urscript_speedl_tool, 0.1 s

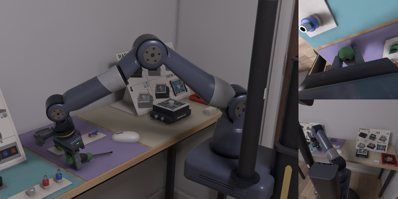R -232 671 1195, 18 97 19, -72 0 69, 32. Base. Camera 692, 1 34 94, 100 -3 0

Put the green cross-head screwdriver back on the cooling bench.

speedl(in_tool([0.004, -0.004, 0.010, 0.00, 0.00, 0.00]), a=5)
rq_move(189)
set_base([0.000, 0.000, 0.00])
